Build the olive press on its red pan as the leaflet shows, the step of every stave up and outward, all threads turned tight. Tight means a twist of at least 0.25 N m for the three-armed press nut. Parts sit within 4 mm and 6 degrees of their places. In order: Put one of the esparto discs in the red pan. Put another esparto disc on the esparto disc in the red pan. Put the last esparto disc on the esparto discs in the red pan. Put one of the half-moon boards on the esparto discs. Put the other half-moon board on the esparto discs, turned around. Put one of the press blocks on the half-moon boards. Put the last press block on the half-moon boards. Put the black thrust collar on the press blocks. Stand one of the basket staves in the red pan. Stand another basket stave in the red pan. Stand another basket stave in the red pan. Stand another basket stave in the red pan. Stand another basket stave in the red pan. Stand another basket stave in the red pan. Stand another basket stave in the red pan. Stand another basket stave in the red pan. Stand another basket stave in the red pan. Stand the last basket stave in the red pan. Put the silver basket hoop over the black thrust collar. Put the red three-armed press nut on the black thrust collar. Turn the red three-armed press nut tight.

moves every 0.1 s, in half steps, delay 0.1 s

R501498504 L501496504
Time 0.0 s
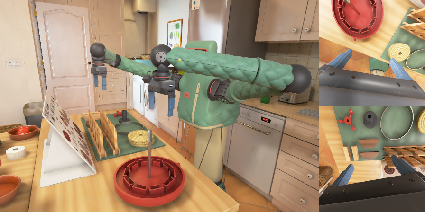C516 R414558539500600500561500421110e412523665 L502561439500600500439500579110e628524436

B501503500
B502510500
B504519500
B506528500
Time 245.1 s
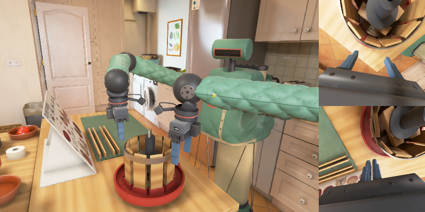C516 R465583423504600498533496406028e453517551 L520579385496600503553500585076e648533369

R483508594500506500522 L571458479500500498500
R478514614502508500500 L592454470e571504504
R477516619502508501500e475510592 L601456466498500499500e579506506
R476516623502508501500e478510600 L608458462497500497500e582514509
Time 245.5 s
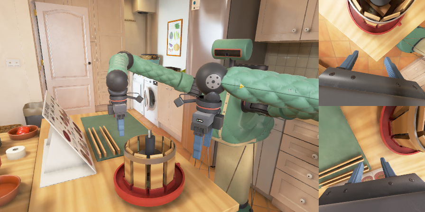C516 R460586446503600498528497404050e447516573 L539570379496600502553500585076e666534370

R475516621502508500500e483514601 L607460464e578520510
R474518623502510500500e486518604 L608458462499500496500e577522513
R476516623502510500500e490520605 L607458464e573522513
R477516621502508500500e493522602 L599462468499500496500e565522515
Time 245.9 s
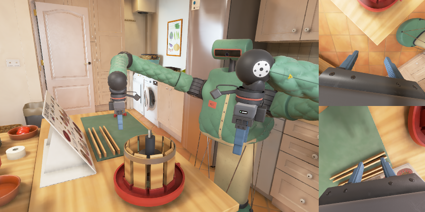C516 R455590472503600498521498402050e444519599 L562562371498600501553500585076e685539373

R476516623502508500500e498524605 L589466469e553520514
R474516623502508501500e505526606 L572472475
R474518623502508501500e509532607 L546480485
R475518621502510500500e515532605 L523488494
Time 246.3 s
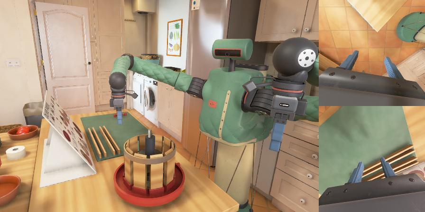C516 R449594498502600499515498401050e446524625 L578557365499600501553500585076e697544377

R476518623502510500500e520536610 L508494498
R477516621500508500500e525540605 L502496501
R476516623500508502500e531542606
R477516621502508501500e535544596 L501496504498500499500
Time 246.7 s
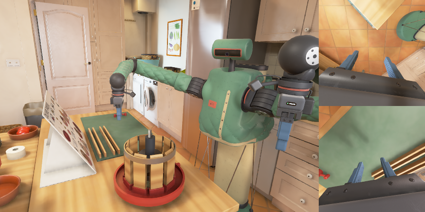C516 R444599525501600498508498400050e452533652 L579556365499600501553500585076e698544377

R477516621502508501500e540554597
R475516621502508500500e546556598
R476518623502510500500e551558595
R476518623502510501500e556558589
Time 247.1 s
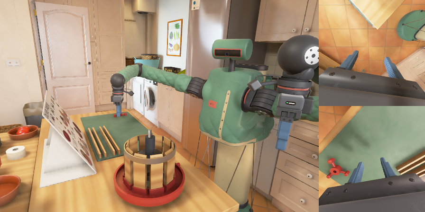C516 R438603551501600499501499400050e464546676 L579556365500600500553500585076e697544377

R477516619502508501500
R480514614502508501500
R481514601502508500500
R485510577500506500500
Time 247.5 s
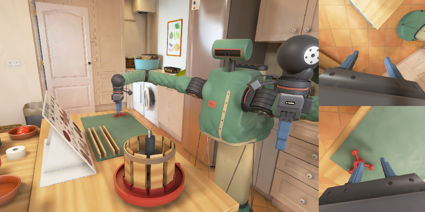C516 R433607576501600500495500400050e478560694 L579556365500600500553500585076e697544377

R489506550
R496500526502502501500
R500498510
hold
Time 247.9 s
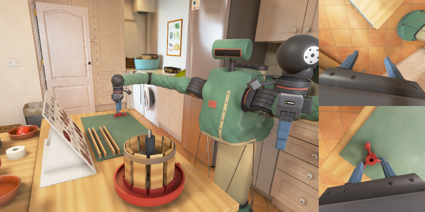C516 R431608583500600500493500400050e482564698 L579556365500600500553500585076e697544377

hold
hold
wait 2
R502498500 L504498499
L505498497
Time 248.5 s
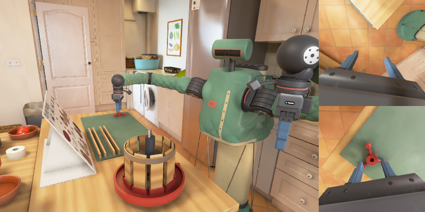C516 R432608583500600500493500400050e482564698 L579556365500600500553500585076e697544377

R504496499 L504498499
hold
hold
R500502502
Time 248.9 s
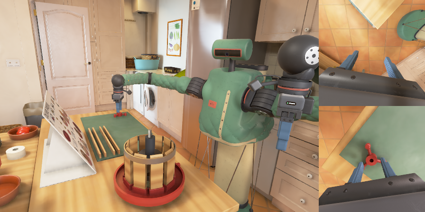C516 R432608583500600501493501400050e482564698 L579556364500600500553500585076e697544377

R500506502
R502512501
R504516501498498500500
R502514501
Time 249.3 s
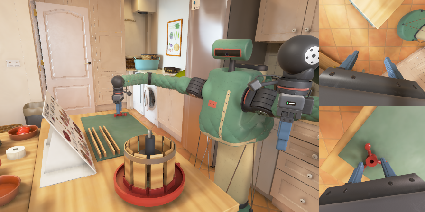C516 R432611583500600500494500400050e483565699 L579556364500600500553500585076e697544377

R502508501
R502502501
hold
hold
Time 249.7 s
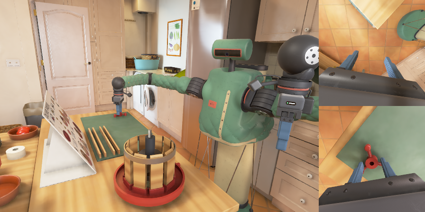C516 R432612583500600500494500400050e483565699 L579556364500600500553500585076e697544377

R502496500500500500460
R502498500500500500460
R500498502500500500460
hold
hold
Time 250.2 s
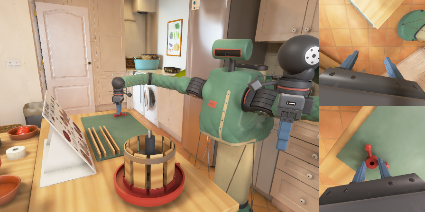C516 R432612583500600500494500400035e483565699 L579556364500600500553500585076e697544377

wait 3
R502490501
R502480500
R505460488
R512444472500498500500
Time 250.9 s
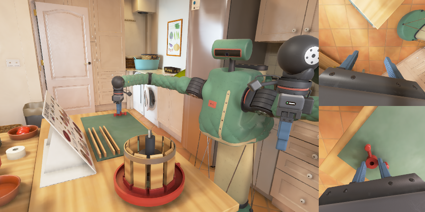C516 R432608582500600500494500400035e482564698 L579556365500600500553500585076e697544377

R520434446500494500500
R527438422500492500500e445436443
R534448401500490500500
R539454388500488500500
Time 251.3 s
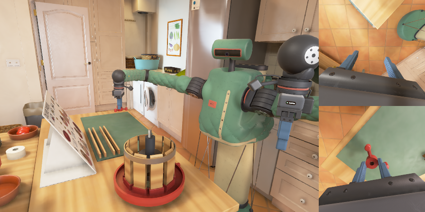C516 R437596566500600500500500400033e472552687 L579556364500600500553500585076e697544377

R542460383500488500500
R541462386500490500500e439422397
R543462385498490500500e445420390
R542460383498488500500e450424384
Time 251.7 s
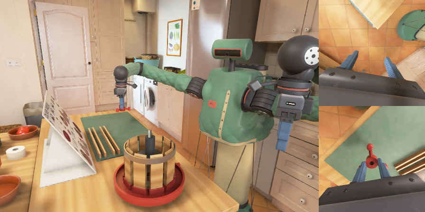C516 R446588540500600500508500400033e459535666 L579556364500600500553500585076e697544377

R540462384498488500500e455432379
R540460382500488500500e458440374
R539462386498488500500e467448376
R540460384498488500500e473446371
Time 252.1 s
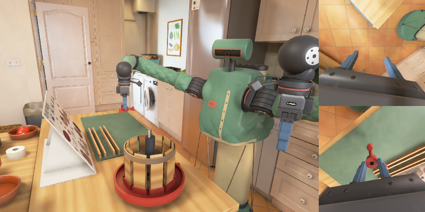C516 R455580514500600501517501401033e451521640 L579556364500600500553500585076e697544377

R541460386498488500500e480452371
R541462386500488498500e486458370
R539462386500488498500e491462368
R539462386498488500500e498466371
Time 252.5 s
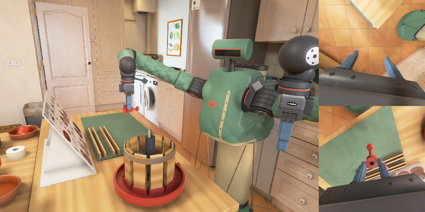C516 R464573488500600501526501403033e449511613 L579556364500600500553500585076e698544377

R539460386498488500500e504470370
R539460386498490500500e508476371
R539460386498490500500e515480371
R539462386498488500500e520484370
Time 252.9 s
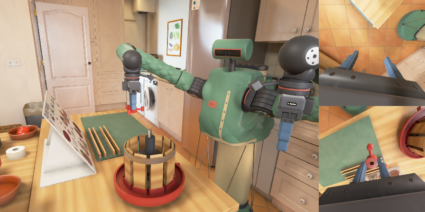C516 R473565461500600501534500406033e451504586 L579556364500600500553500585076e697544377

R539462386498488500500e525488371
R537460388498488500500e529492372
R539460386498488500500e537496370
R539460386498488500500e543500371
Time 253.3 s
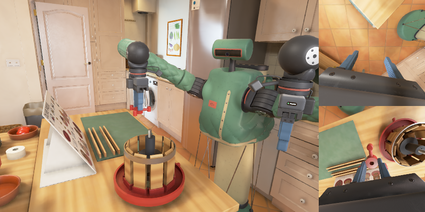C516 R482557435500600500543500410033e458500560 L579556364500600500553500585076e697544377

R537462388498488500500e548502372
R536466391498490500500e553506376
R534478399498490500500e552516381
R527496415498492500500e544524399
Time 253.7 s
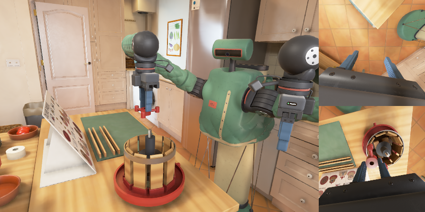C516 R491551410501600501550500414033e469500536 L579556364500600500553500585076e697544377

R518516444498494500500
R509530469
R502528489
R498518500
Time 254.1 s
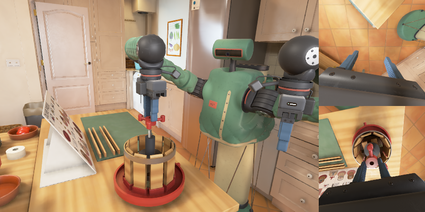C516 R494557401501600500553500415033e472504527 L579556364500600500553500585076e697543377

R499506504
R501498504500498500500
hold
hold
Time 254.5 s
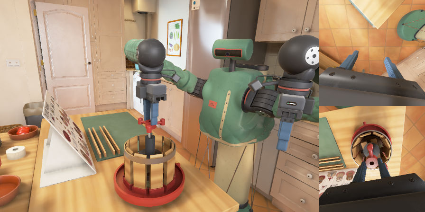C516 R494558401501600500553500415033e472504527 L579556364500600500553500585076e697543377

hold
R499496504
R497496507
R496496507
hold
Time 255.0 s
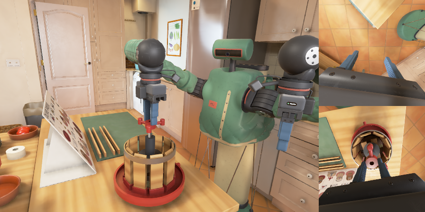C516 R493558401501600500553500415033e472504528 L579556364500600500553500585076e697543377

hold
hold
R501496504500496502500
R501498504500492502500
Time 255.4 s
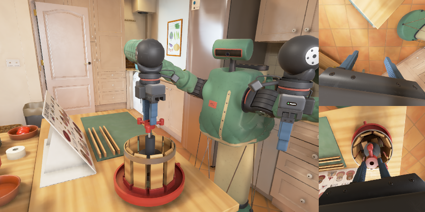C516 R493558401500600500554500416033e472504528 L579556364500600500553500585076e697543377

R501500504500488500500
R501502504500486500500
R501504504500490500500
R501504504500494500500
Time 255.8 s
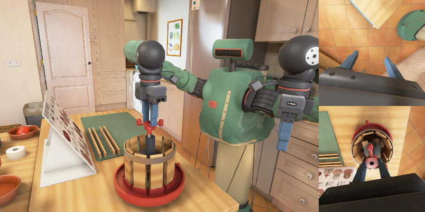C516 R493560401500600501561501421033e471506527 L579556364500600500553500585076e697543377

R501502504
R501502504
hold
hold
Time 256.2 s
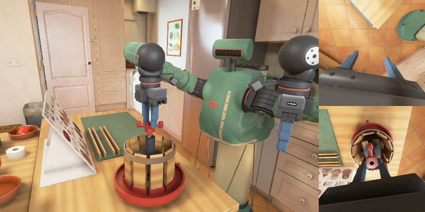C516 R493561401500600501562501422033e471507527 L579556364500600500553500585076e697543377

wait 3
R503494503
hold
hold
R501498504
R501504504
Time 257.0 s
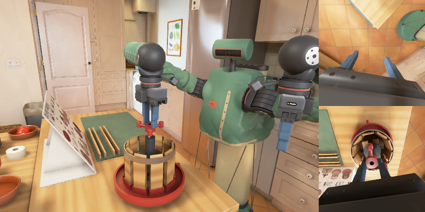C516 R493561401500600500562501422033e471506527 L579556364500600500553500585076e697543377

R501512504
R501516504
R501512504
R501506504500504500500e506510484
